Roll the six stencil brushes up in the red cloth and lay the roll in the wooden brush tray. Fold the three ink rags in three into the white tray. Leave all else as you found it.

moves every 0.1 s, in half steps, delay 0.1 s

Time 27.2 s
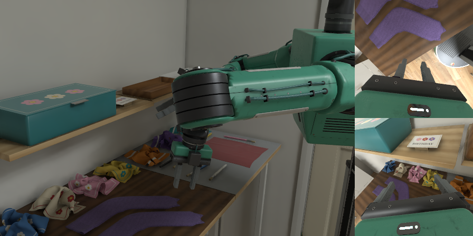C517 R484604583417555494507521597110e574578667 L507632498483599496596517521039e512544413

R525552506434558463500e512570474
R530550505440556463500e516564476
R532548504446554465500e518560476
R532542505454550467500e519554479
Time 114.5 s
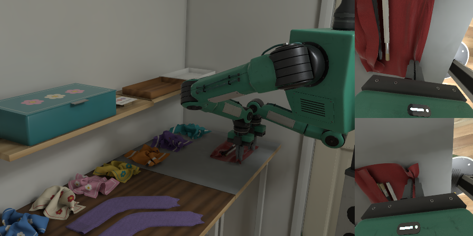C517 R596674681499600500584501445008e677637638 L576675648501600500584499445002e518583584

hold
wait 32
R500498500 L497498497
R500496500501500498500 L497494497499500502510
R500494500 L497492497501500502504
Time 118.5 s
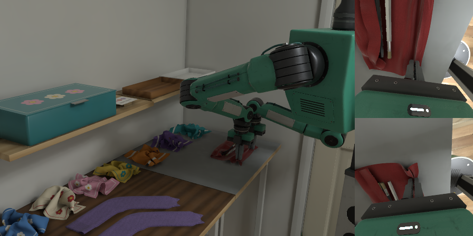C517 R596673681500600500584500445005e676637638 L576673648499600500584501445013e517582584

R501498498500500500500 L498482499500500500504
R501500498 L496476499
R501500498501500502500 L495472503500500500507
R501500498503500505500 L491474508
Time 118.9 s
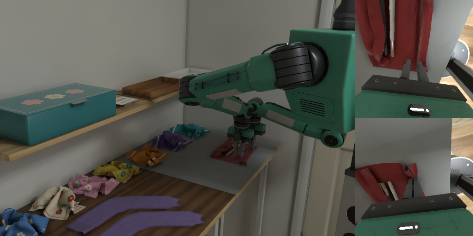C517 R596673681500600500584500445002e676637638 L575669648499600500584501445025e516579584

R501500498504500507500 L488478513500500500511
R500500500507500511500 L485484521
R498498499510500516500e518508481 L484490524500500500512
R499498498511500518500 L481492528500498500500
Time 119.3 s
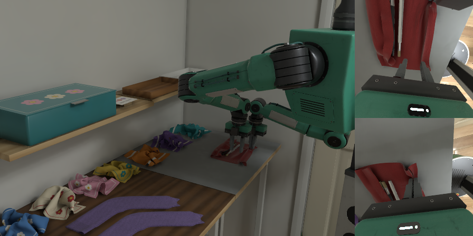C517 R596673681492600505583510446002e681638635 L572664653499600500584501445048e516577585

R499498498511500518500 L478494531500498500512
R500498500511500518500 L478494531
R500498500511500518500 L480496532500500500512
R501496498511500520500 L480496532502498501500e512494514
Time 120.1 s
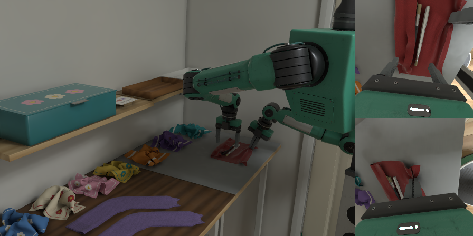C517 R596672681465591521576541450002e695640625 L563663667500600500585500447093e521576590

R501496498508500515500 L489500530502498501504
R501496498505500510500 L497504530
R501496498505500506500 L503508530
R501498498503500503500 L511512526500500500500
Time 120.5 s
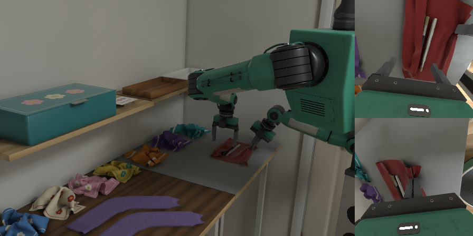C517 R596672681458587525573549452002e699640622 L562664675499600500585501447097e526577594

L514514523
R499498498 L512514516
L506514508
L502514501
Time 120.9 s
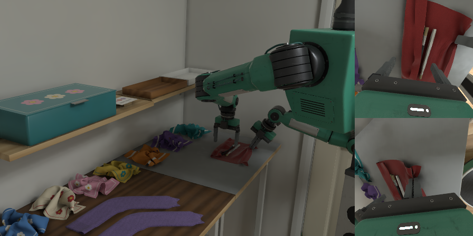C517 R596672681457587525572550452002e699640622 L564667679499600500585500448097e531579597

L501512498
L501506498
L501502498
hold
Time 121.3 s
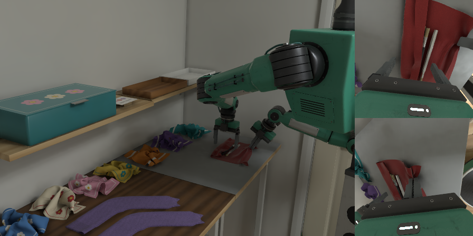C517 R596672681457587525572550452002e699640622 L564670679499600500585500448097e533581597

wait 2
L499498498
hold
L501502498
L501504496
L501508496
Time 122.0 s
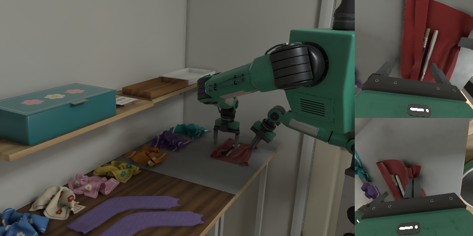C517 R596672681457587525572550452002e699640622 L564670679499600500585500448097e534582597

L501510496500500500497
L501510496
L501510498501500498497e509502505
L501508498
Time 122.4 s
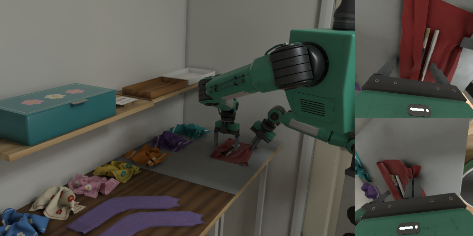C517 R596672681457587525572550452002e699640622 L565673679500600500585500448091e535583597

L501504498
hold
hold
L499498498500500500494
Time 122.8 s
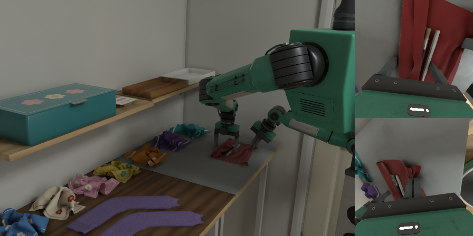C517 R596672681457587525572550452002e699640622 L565674679500600500585500447091e535583597

hold
hold
L501496496500500500494
hold
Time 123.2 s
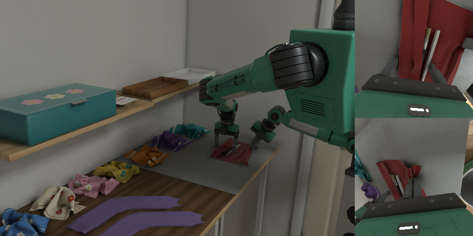C517 R596672681457587525572550452002e699640622 L565674679500600500585500447080e535583597

L499498498502500501497
hold
L498498499500500500497
L496498499
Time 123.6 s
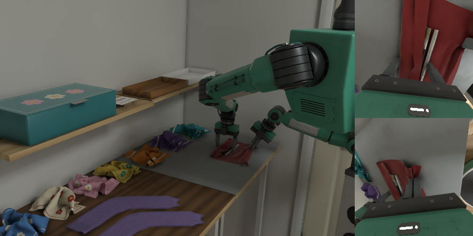C517 R596672681457587525572550452002e699640622 L565674679500600500585500447073e535583597

L496498499500500500496
hold
L498496499
L498496499
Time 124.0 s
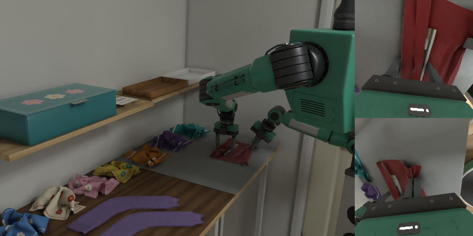C517 R596672681457587525572550452002e699640622 L564674680500600500585500447069e535583597

L496498499500500500495
L496498499
L498498499500500500496
L498498499
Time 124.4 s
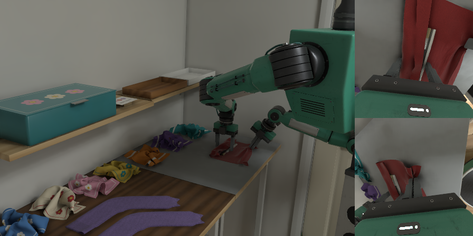C517 R596672681457587525572550452002e699640622 L563674680500600500585500447065e536583598

L498498499500500500494
L496496499
hold
hold
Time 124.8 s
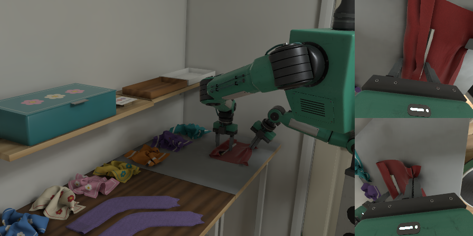C517 R596672681457587525572550452002e699640622 L563674680500600500585500448059e536583598

hold
hold
L499498498
hold
hold
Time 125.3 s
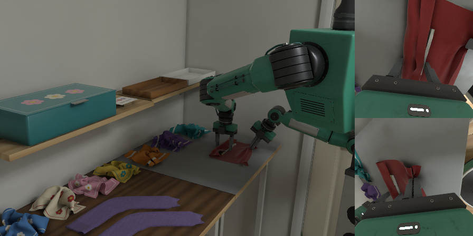C517 R596672681457587525572550452002e699640622 L563674680500600500585500447059e536583598

hold
hold
hold
L499498498
hold
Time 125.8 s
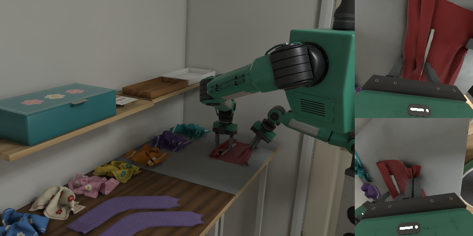C517 R596672681457587525572550452002e699640622 L562674680500600500585500447059e536583598

hold
hold
L499498496502500501497
hold
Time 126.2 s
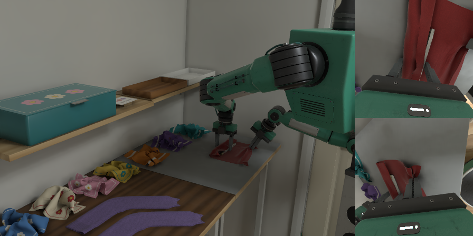C517 R596672681457587525572550452002e699640622 L562674680500600500585500447059e536583598

L499496498500500500500
hold
L498498499500500500496
L498498499
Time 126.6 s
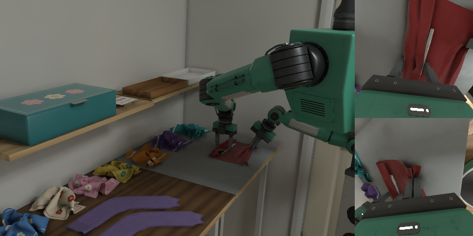C517 R596672681457587525572550452002e699640622 L562674680500600500585500447053e535583598

hold
L498498499
L498498499500500500495
hold
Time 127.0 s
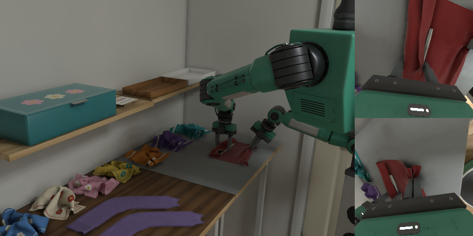C517 R596672681457587525572550452002e699640622 L562674681500600500585500447047e536583598

L499496498
L498496499502500501497
hold
hold
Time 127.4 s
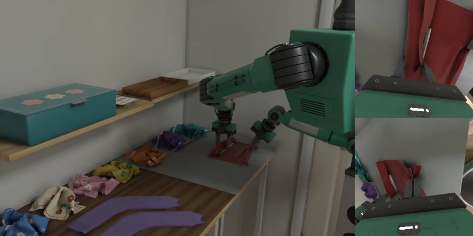C517 R596672681457587525572550452002e699640622 L561674681500600500585500447044e536583598

hold
hold
hold
L499498496500500500503
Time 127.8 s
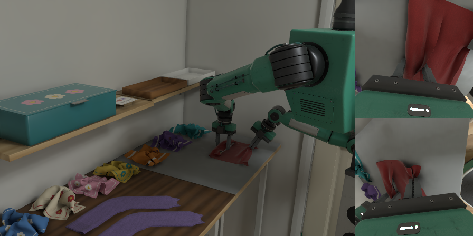C517 R596672681457587525572550452002e699640622 L561674681500600500585500447044e536583598

hold
L501498498
L501498498500500500497
hold
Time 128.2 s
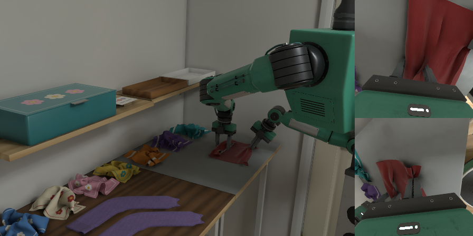C517 R596672681457587525572550452002e699640622 L561674681500600500585500447047e536583598

hold
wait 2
L501498498500500500503
hold
L501498496500500500504
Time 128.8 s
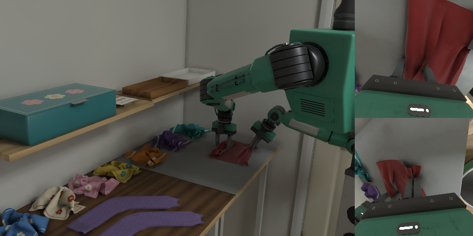C517 R596672681457587525572550452002e699640622 L561674681500600500585500447048e536583598

hold
L499496496500500500503
hold
L499498498501500498503
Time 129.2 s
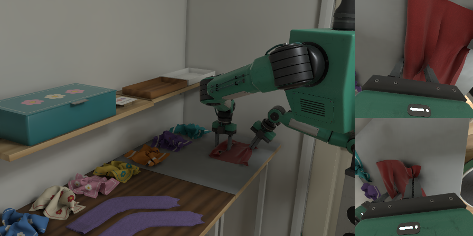C517 R596672681457587525572550452002e699640622 L561674681500600500585500447054e536583598

hold
hold
hold
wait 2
L501496496500500500503
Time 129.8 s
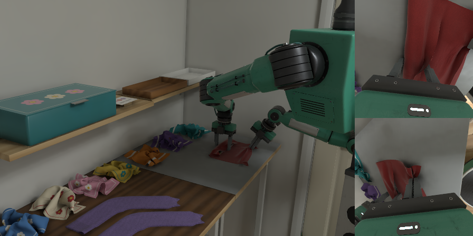C517 R596672681457587525572550452002e699640622 L561674681501600500585499447057e536583598

L501494496
L501492496
L503488497
L502484499501500502500
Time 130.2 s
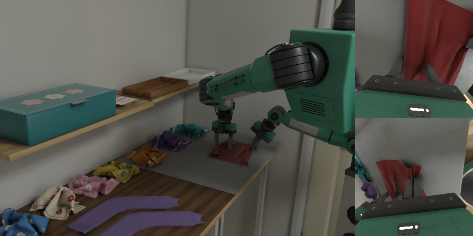C517 R596672681457587525572550452002e699640622 L562673681501600500585499447060e535583598

L501482498
L501480496
L501476496500498500503
L501474496
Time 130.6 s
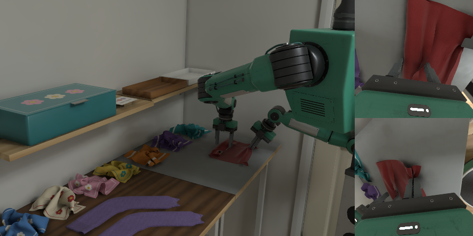C517 R596672681457587525572550452002e699640622 L562669681499600500585501448060e534581598

L502474492
L501476482
L504480468500502500493
L505486449e459484477
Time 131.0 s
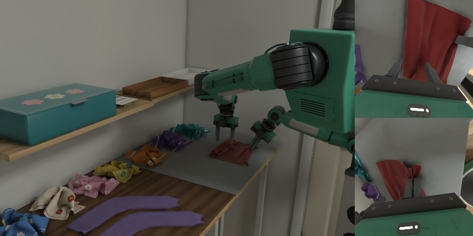C517 R596672681457587525572550452002e699640622 L563664678499600500585501448063e530578596

L507490435500502500487
R501498498497500495500e487502502 L513494429499504498500
R501498498495500490500 L520498429499504498497
R499498498492500485500 L528502435
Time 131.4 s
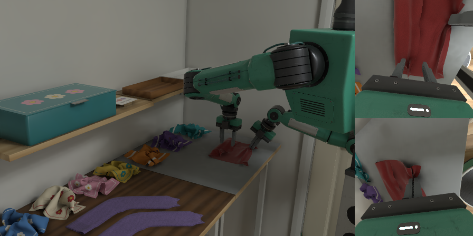C517 R596672681460589524574546451002e697641623 L565663663500600500584500446044e518575588

R501500498489500480500 L536504444
R501500498484500476500 L542504450
R501498498483500474500 L543506455e499504498
R499496498487500475500 L539508460
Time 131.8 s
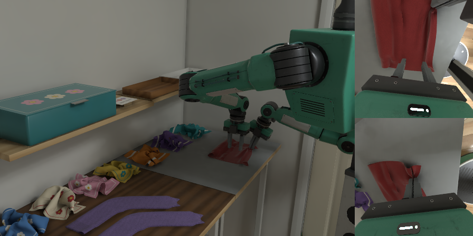C517 R596672681474595515579530448002e691640628 L573664653500600500584500446044e516576586

R499498498490500478500 L533510468500500500497
R501498498492500485500 L523514478
R501496498494500492500 L515516486
L509514492
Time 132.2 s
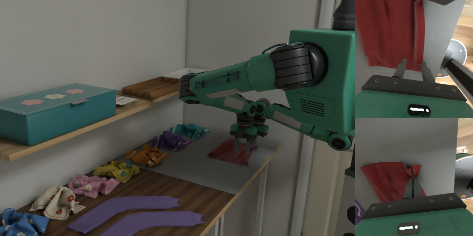C517 R595672681488599507583514446002e682639634 L579667647500600500584500446041e517579585

R501498498 L504512495
L501510496
L501506498
hold
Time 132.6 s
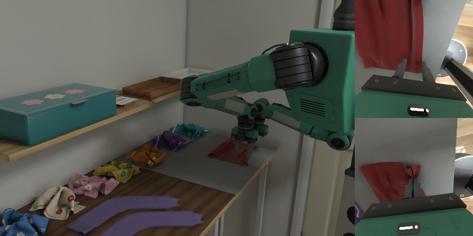C517 R596672681488599507583514446002e682639635 L580670647500600500584500446041e517580585

hold
hold
L501502498
L499504498
L499508498
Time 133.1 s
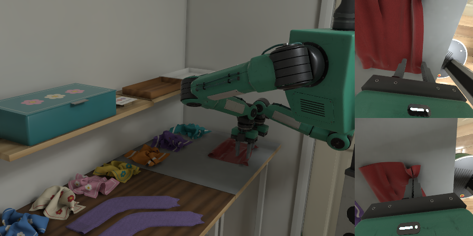C517 R596672681488599507583514446002e682639635 L580670647500600500584500446041e518581585

L499510498
L501512498
L500512500
L501510498
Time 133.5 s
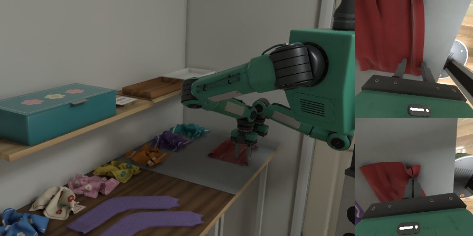C517 R596672681488599507583514446002e682639635 L579673647500600500584500446041e519583585

L499508498
L499504498
L501502498500500500495
L498500499
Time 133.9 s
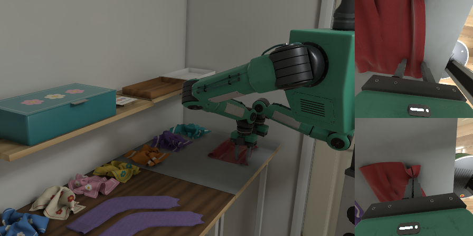C517 R596672681488599507583514446002e682639635 L579675647500600500584500446041e519583585

L496500499500500500493
L496500501
L496500501500500500496
L496500501
